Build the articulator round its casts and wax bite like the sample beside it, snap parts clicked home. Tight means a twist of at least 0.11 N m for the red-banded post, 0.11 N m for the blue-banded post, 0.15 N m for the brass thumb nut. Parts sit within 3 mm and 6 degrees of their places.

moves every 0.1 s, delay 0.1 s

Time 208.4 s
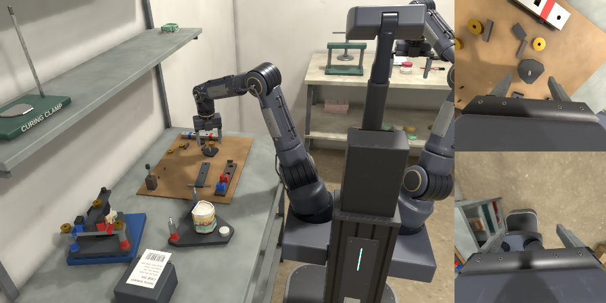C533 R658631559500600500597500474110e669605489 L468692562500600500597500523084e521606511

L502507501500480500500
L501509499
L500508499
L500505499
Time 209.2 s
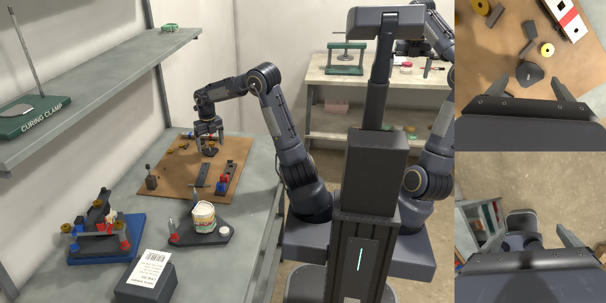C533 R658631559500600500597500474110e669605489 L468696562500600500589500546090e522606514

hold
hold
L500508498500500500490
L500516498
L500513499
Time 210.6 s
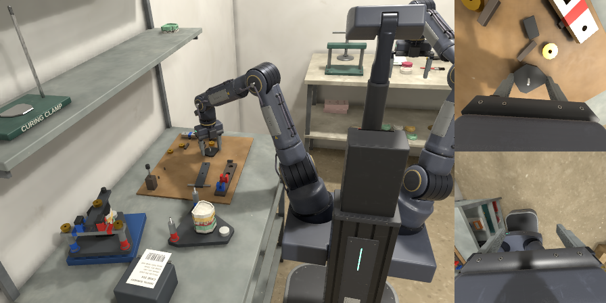C533 R658631559500600500597500474110e669605489 L468702562500600500589500546067e521607517

L501490499
L501485499
L500484499
L500489499
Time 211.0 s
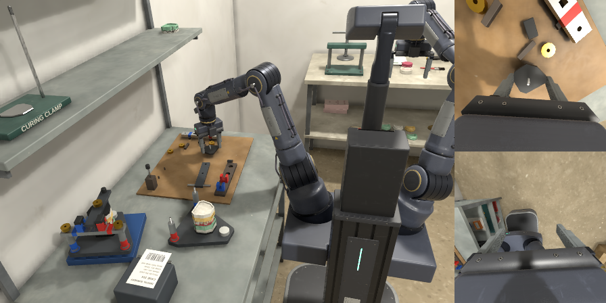C533 R658631559500600500597500474110e669605489 L468698562500600500589500546067e521606514

hold
hold
hold
L500489490500495500500
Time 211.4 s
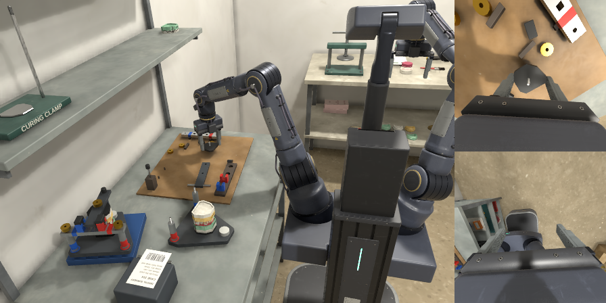C533 R658631559500600500597500474110e669605489 L468695562500600500589500546067e521606513

L500479479500488500500
L499476464500479500500
L499480454500471500500
L499483451500467500500
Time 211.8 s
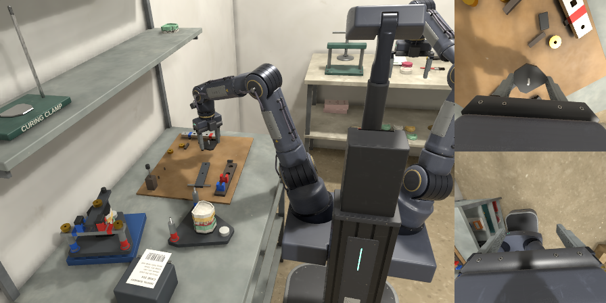C533 R658631559500600500597500474110e669605489 L468689554500600500580500561067e521605501

L499484450500464500500
L500487455499464499500
L500489457499463499500
L499489458500462500500
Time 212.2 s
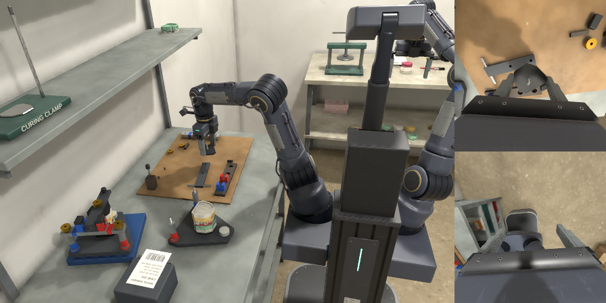C533 R658631559500600500597500474110e669605489 L468682534500600500539500592067e523605480

L499490459500462500500
L499491460500463500500
L500492462500464500500e518500486
L500492462500464500500e518499489
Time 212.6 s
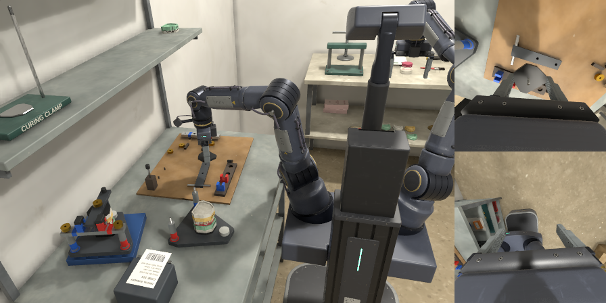C533 R658631559500600500597500474110e669605489 L468678516500600500484500599067e531605471

L499492461500462500500e519498495
L499492461500463500500e519497500
L499493462500464499500e517497502
L499494461500464499500e515497505
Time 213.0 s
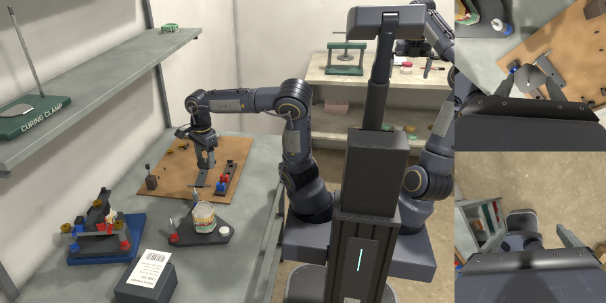C533 R658631559500600500597500474110e669605489 L469675500500600501434499575067e539605468

L499494461499464500500e513497508
L499493460499464500500
L499494457500463500500
L499495454500463500500
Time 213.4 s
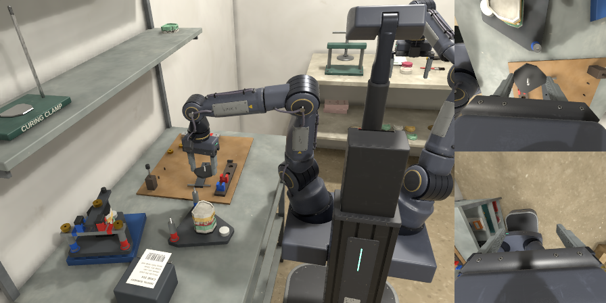C533 R658631559500600500597500474110e669605489 L469673483500600500405500530067e545603471

L499495453500464500500
L499496450499466500500e493497512
L499499450499469500500e488498509
L499504457500475500500e486500506
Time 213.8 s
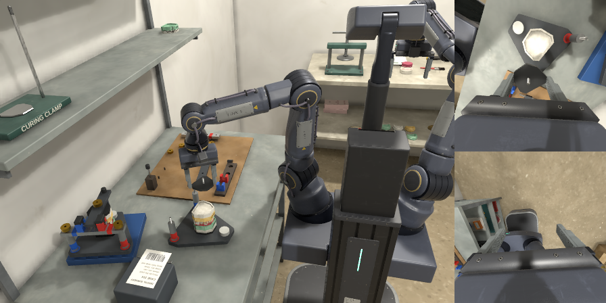C533 R658631559500600500597500474110e669605489 L469671462500600500403500475067e545602477

L499509467500483500500e487501502
L499511482499491500500
L499511494
L500508500
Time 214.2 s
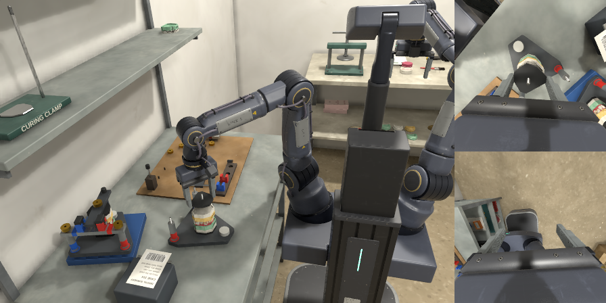C533 R658630559500600500597500474110e669605489 L469674448500600501414500450067e539602478

L500505500
hold
L501501500
hold
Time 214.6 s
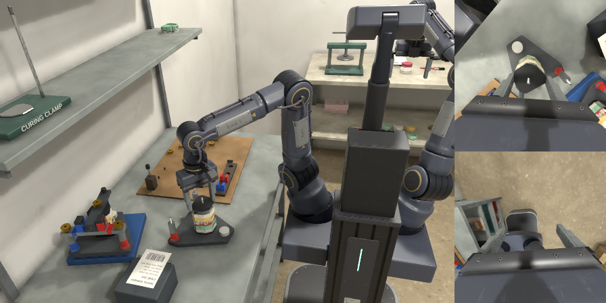C533 R658631559500600500597500474110e669605489 L469677448500600500414500450067e539602478

hold
L500500499
hold
hold
hold
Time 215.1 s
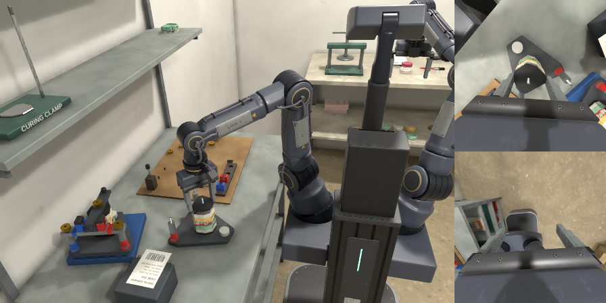C533 R658631559500600500597500474110e669605489 L469677448500600500414500450067e539602478

hold
hold
L500500501
hold
L500500500
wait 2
L500502499
L500505499
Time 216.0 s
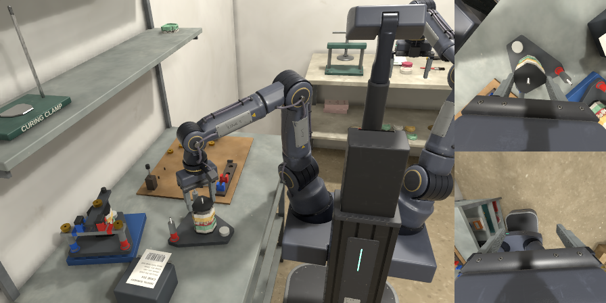C533 R658631559500600500597500474110e669605489 L469677448500600500414500450067e539602478

L501507500
L501506500
L500504500
hold
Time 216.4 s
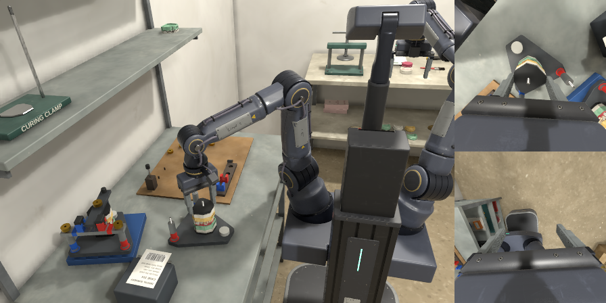C533 R658631559500600500597500474110e669605489 L469680448500600500414500450067e538602478

hold
L500500500
hold
hold
hold
L500500499500500500510
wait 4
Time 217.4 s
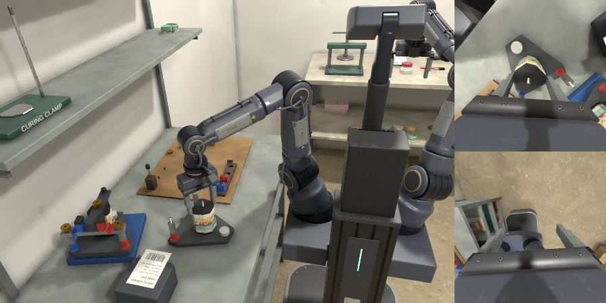C533 R658631559500600500597500474110e669605489 L469680448500600500414500450076e538602478

hold
L500495502
L500485506500502500500
L500480515500505500500
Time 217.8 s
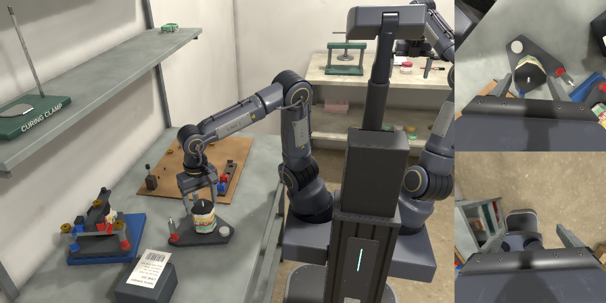C533 R658631559500600500597500474110e669605489 L469679449500600500413500450077e538602478

L499485532500510500500
L497492547500515500473e511499502
L496497556500519500500e509500496
L496499559501522500500
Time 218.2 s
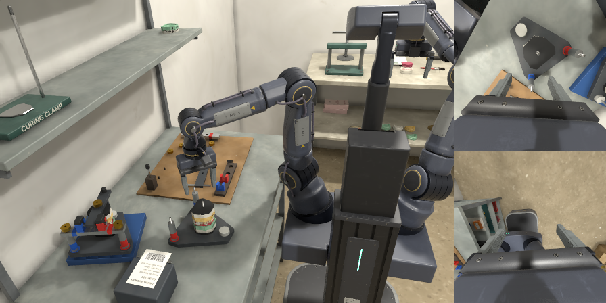C533 R658631559500600500597500474110e669605489 L467673464500600499406500466076e542601480

L496501561501525500500
L497502561501528500500
L496503561501530500500
L496503560500530500500
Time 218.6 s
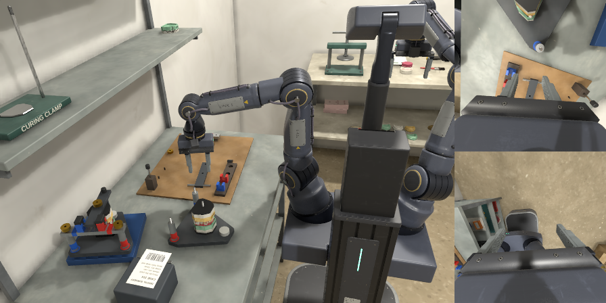C533 R658631559500600500597500474110e669605489 L465674491500600500400500505050e541601479

L496504560500531500500
L496504561501533500500
L496505560501533500500
L496505560501534500500
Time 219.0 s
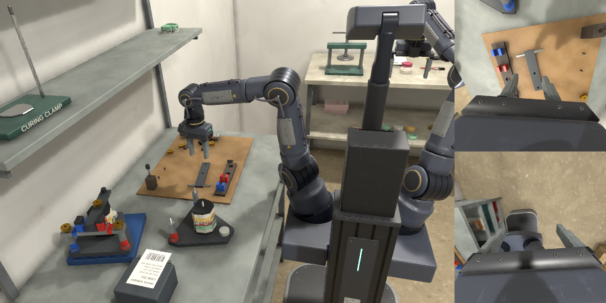C533 R658631559500600500597500474110e669605489 L462675517500600500414500550050e533602483

L497506561501534500500
L496507561500533500500
L496507560500532500500
L496507558501531500500
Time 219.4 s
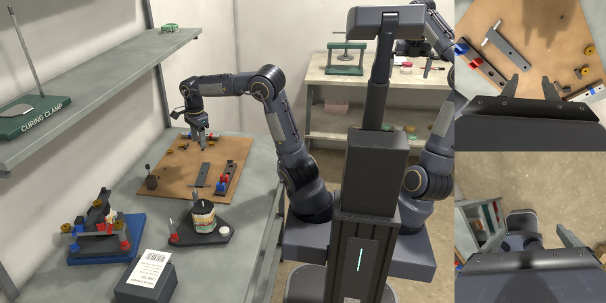C533 R658631559500600500597500474110e669605489 L459679544500600499448501586050e523604498

L497508560501530500500
L497509559501528501500
L496509558501526501500
L496510558501524500500
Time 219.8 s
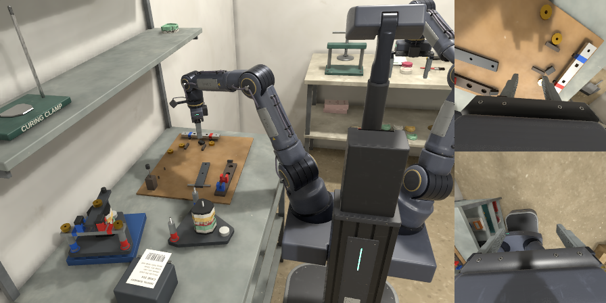C533 R658631559500600500597500474110e669605489 L457682570500600500490500600050e517609517

L496512554500520500500
L497513545500516500500
L498514535501512500500
L499514523501508501500
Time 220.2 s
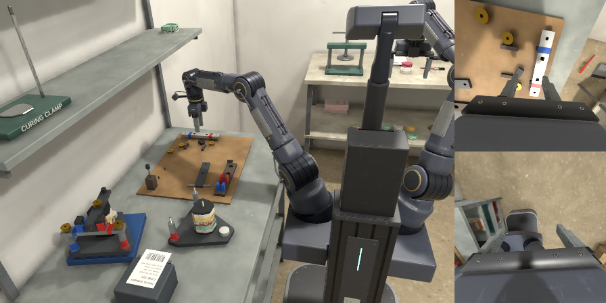C533 R658631559500600500597500474110e669605489 L455688592501600499519501598050e511620536

L500512510
L500510502
L500506499
L500504498
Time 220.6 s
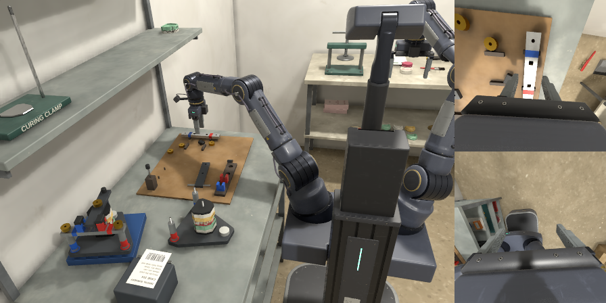C533 R658631559500600500597500474110e669605489 L454694596500600500523500597050e509625541

hold
hold
L500499499
hold
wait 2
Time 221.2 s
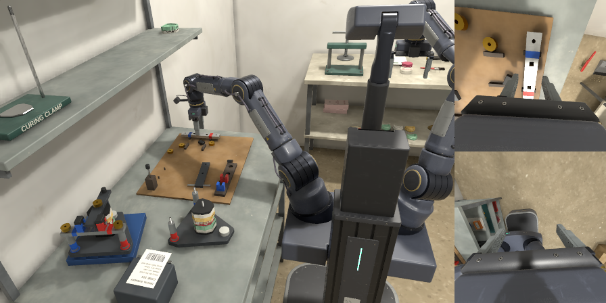C533 R658631559500600500597500474110e669605489 L454695596500600500523500597050e509625541

hold
hold
L501498498
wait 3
L501506499500500500490
L502512499
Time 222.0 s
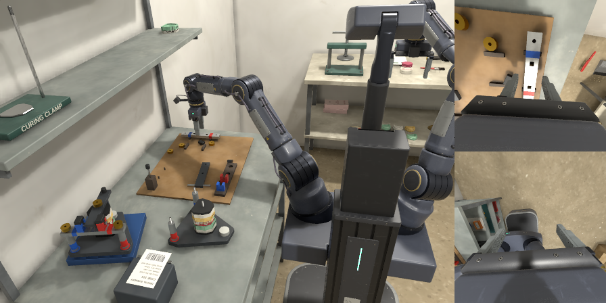C533 R658631559500600500597500474110e669605489 L454694596500600500523500597050e509625541

L502513499
L501510499
L501507499
L500503499
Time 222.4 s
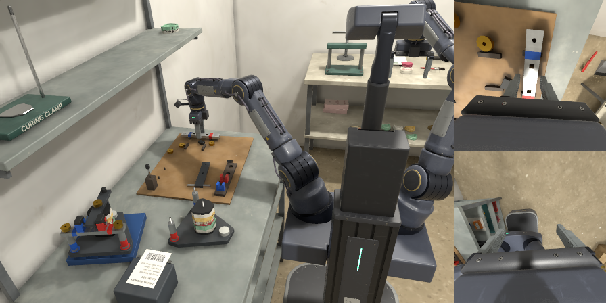C533 R658631559500600500597500474110e669605489 L455700596500600500523500597040e509625541

hold
hold
L501499499500500500478
hold
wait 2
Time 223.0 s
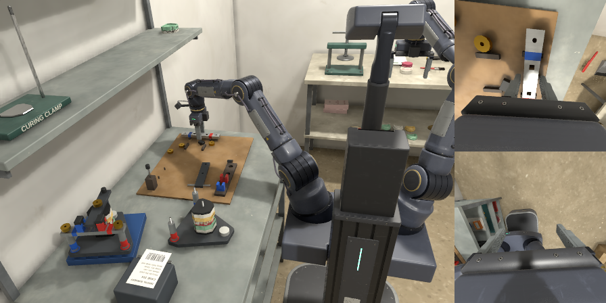C533 R658631559500600500597500474110e669605489 L455701596500600500523500597040e509626542

hold
hold
L500498499
L500494499
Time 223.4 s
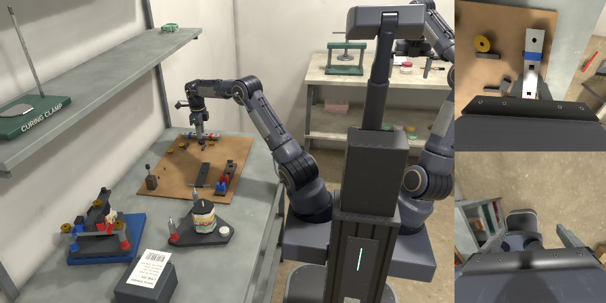C533 R658631559500600500597500474110e669605489 L455701596500600500523500597027e509626542

L500489499
L501484499
L501482499
L501487499
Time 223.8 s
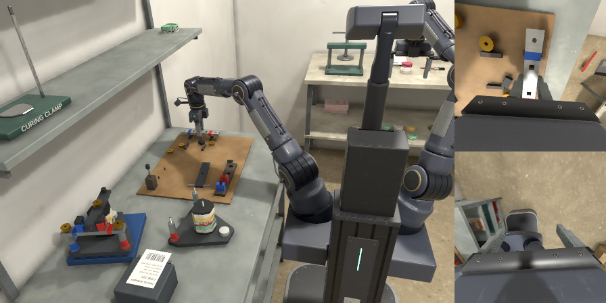C533 R658631559500600500597500474110e669605489 L455697596500600500523500597027e509625541

hold
hold
L500490490500503500500
L499481478500506500500
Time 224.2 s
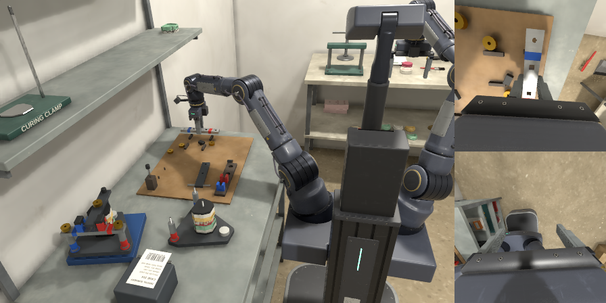C533 R658631559500600500597500474110e669605489 L455695596500600499524501597027e509625541

L499478464501509500500
L499481453500512500500
L498482444500515500500
L498484441500518499500
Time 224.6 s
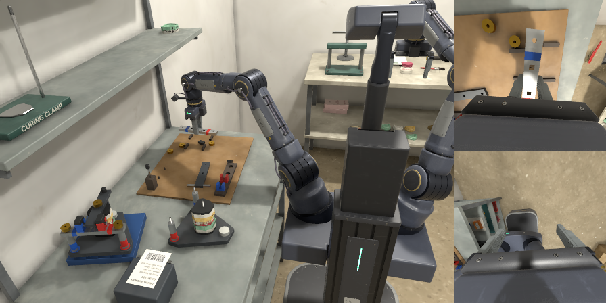C533 R658631559500600500597500474110e669605489 L454686579500600500539500592027e512616529

L498485439500521500500
L498486439499523500500
L499487438499524500500
L498488437499525500500
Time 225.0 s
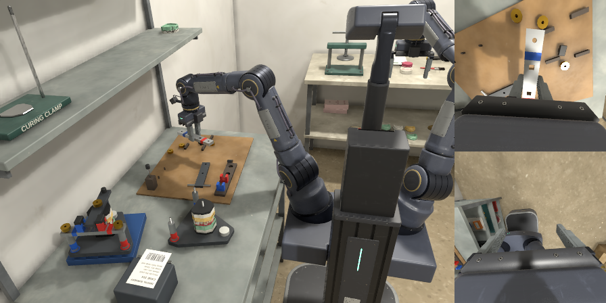C533 R658631559500600500597500474110e669605489 L454680553500600500566500575027e517607511

L498488438500525500500
L498489437500526500500
L498490436499527500500
L498490438499527500500
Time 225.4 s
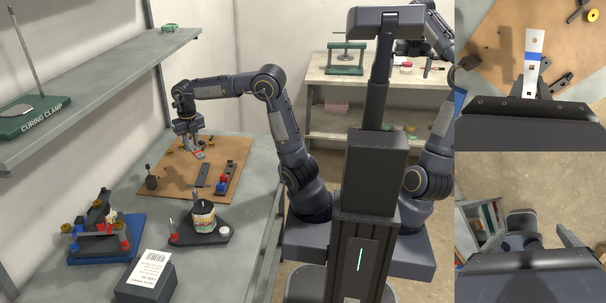C533 R658631559500600500597500474110e669605489 L454676526500600501589500545027e524603498

L498490437500527500500
L497491438500526500500
L497493437499525500500
L498494438499524500500
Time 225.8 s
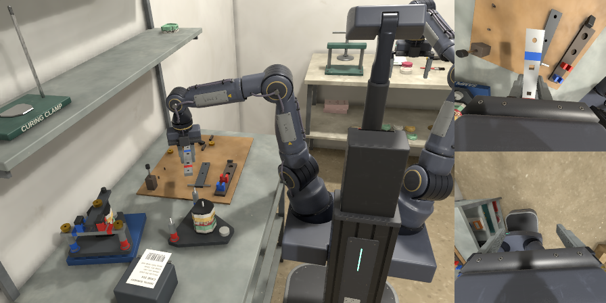C533 R658631559500600500597500474110e669605489 L454673499500600501600500507027e530602491

L498494437500523501500
L497495440500520501500
L498497448499516500500e482504524
L498499461499511499500e469510548
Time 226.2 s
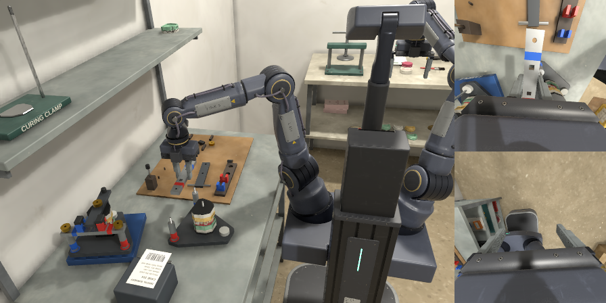C533 R658631559500600500597500474110e669605489 L453671473500600501597500476027e529602491

L498499467499509500500e457520557
L498503468499508501500e457523539
L498508470500507501500e465520516
L499511479500505500500
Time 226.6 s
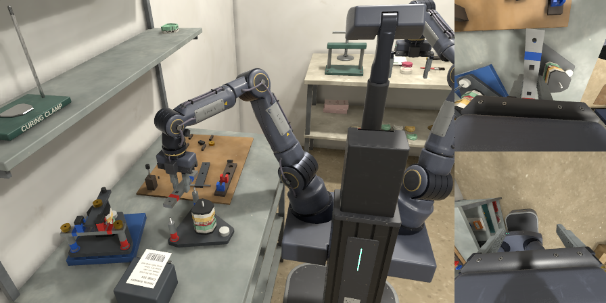C533 R658631559500600500597500474110e669605489 L453672459500600500593500464027e513609510

L500511491
L501508499
L501505500
L501502499
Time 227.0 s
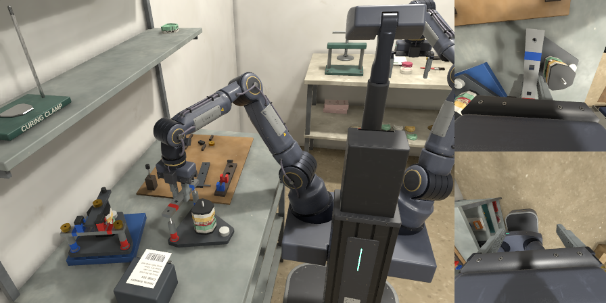C533 R658631559500600500597500474110e669605489 L453676455500600500592500461027e507613511

hold
L501500499
hold
hold
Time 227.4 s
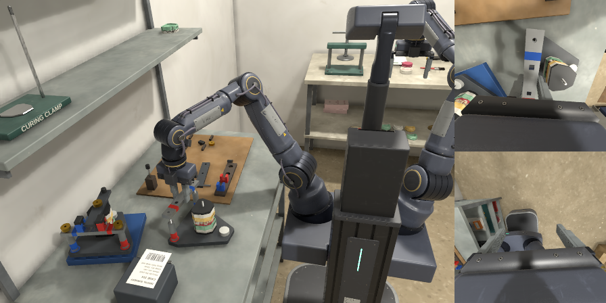C533 R658631559500600500597500474110e669605489 L453677455500600500592500461027e507613511

hold
hold
hold
L501499500
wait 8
L501501499
L500503499
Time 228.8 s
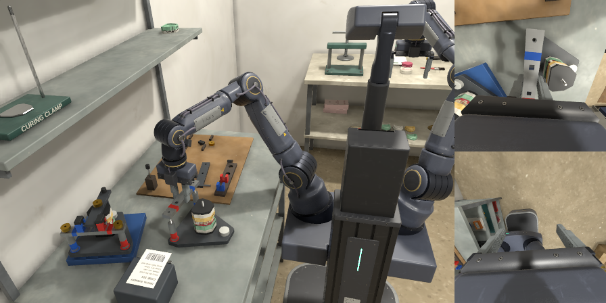C533 R658631559500600500597500474110e669605489 L453677455500600500592500461027e507612511

L500505499
L501505499
L501504499
L501504500
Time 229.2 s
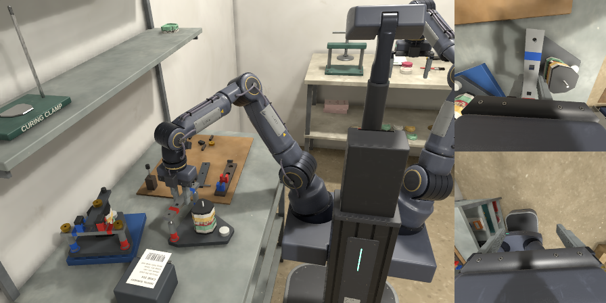C533 R658631559500600500597500474110e669605489 L453679455500600500592500461027e506613512

L501505499
L500505499
L500504499
L501504500
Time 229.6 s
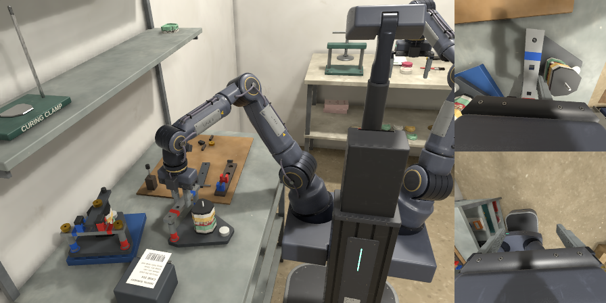C533 R658631559500600500597500474110e669605489 L453682455500600500592500461027e506613512

L501505500
L500505499
L500504499
hold
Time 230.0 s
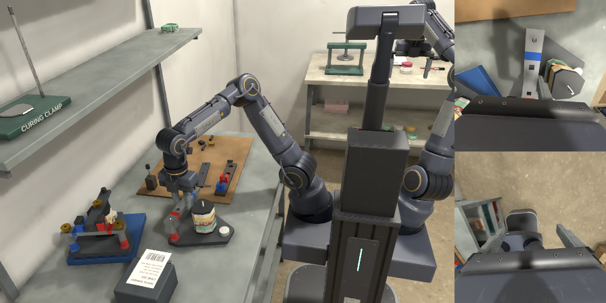C533 R658631559500600500597500474110e669605489 L453684455500600500592500461027e505614512

hold
L501501499500500500510
L501501499500500500509
hold
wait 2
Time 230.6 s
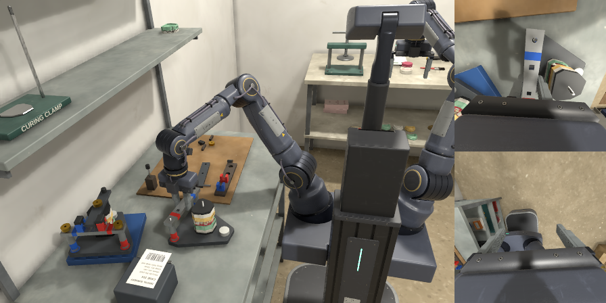C533 R658631559500600500597500474110e669605489 L453685455500600500592500461028e504614512

hold
L500496500500499500500
L500485503500498500500
L499476508500496500500
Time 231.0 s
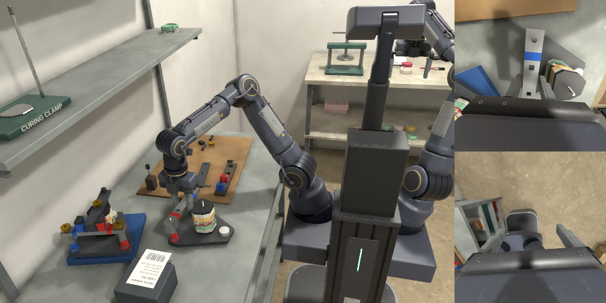C533 R658631559500600500597500474110e669605489 L453685455500600500592500461036e505614512

L495474523500491500500e518490501
L491478539500486500512e525486498
L489485551500481500500e531483486
L488491555500477500500e527485479
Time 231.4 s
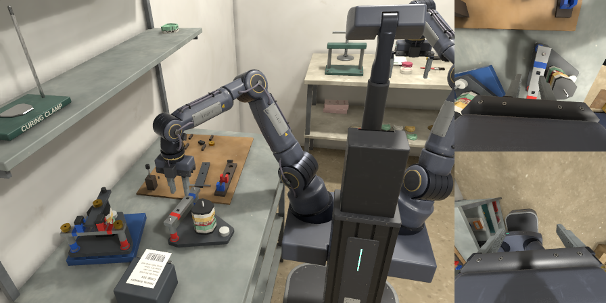C533 R658631559500600500597500474110e669605489 L450675465500600500596500473036e512609512

L488496557501475500500e514492485
L487499560501472500500e503498501
L487502559500470500500e496505519
L487503559500469500500e492510533
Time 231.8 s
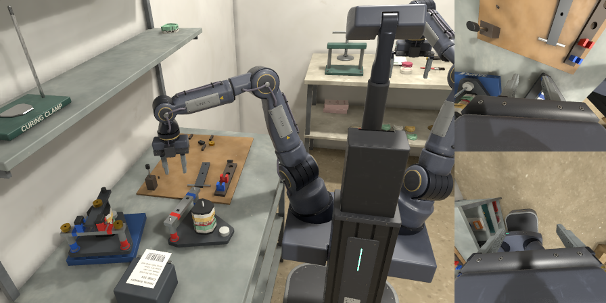C533 R658631559500600500597500474110e669605489 L444673489500600500600500510048e520605507

L487504559501468500500e490515540
L487506557501468500500e489518541
L487508557501469500500e489522541
L487509557501469500500
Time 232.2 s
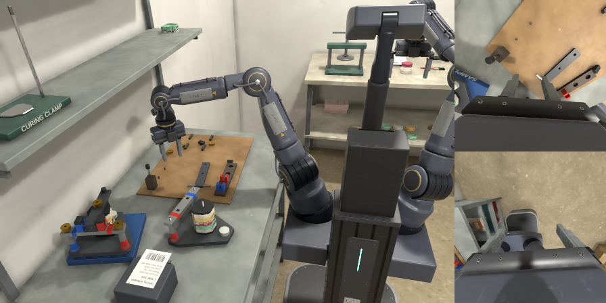C533 R658631559500600500597500474110e669605489 L437675515500600500584500554048e515612523

L487510557500470500500
L488511555500472501500
L488513554501473501500
L488515554501475500500
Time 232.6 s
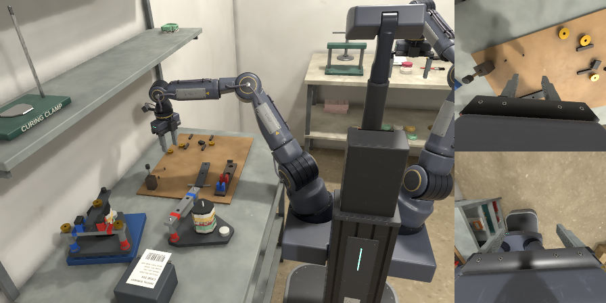C533 R658631559500600500597500474110e669605489 L431679540500600499553501585048e509623538

L488517550501479500500
L490519542501483500500
L493520530501487500500e489525512
L495521520501491501500e494520511
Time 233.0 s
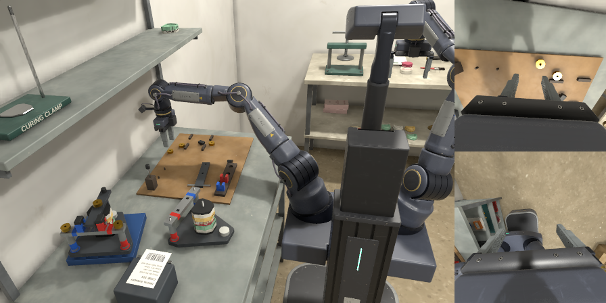C533 R658631559500600500597500474110e669605489 L425687562501600499523500597048e501636546

L498516509e499510507
L500510502
L501506498500500500500
L501504498
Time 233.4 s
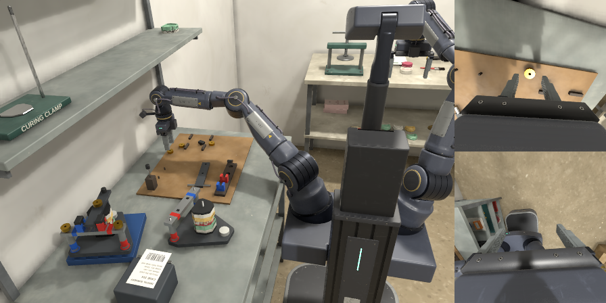C533 R658631559500600500597500474110e669605489 L424695567500600500515500599048e500642549

L500502499
hold
hold
L501499498
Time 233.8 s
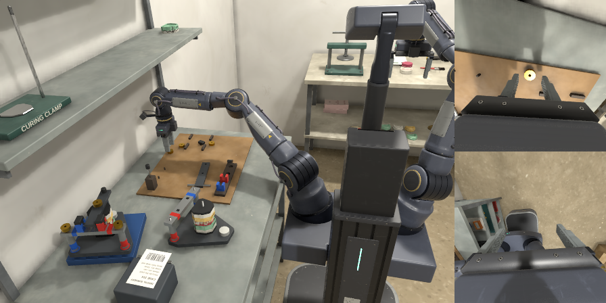C533 R658631559500600500597500474110e669605489 L424697567500600500515500599048e500642550

hold
L501499499
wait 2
L500509499500500500490
L500517499
L500513500
